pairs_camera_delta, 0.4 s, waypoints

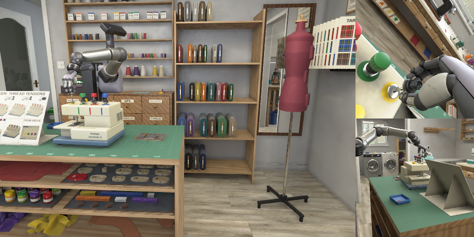R -556 -138 1230, 0 98 20, -15 20 -97, 22, tips 13 21 104, 20 55 105, 5 56 105, -8 35 51. Base. Camera 388, 0 -98 -21

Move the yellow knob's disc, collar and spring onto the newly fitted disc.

position x=+0 y=+4 z=+1 rotation rx=+0.4 ry=+0.0 rz=-0.2 grip=-15 thumb thumb_x=+0 thumb_y=+3 thumb_z=-1 index index_x=+0 index_y=-1 index_z=+0 middle middle_x=+0 middle_y=-1 middle_z=-1 ring ring_x=+0 ring_y=+0 ring_z=+0 | base forward=+0 left=+0 turn_left=+0.0
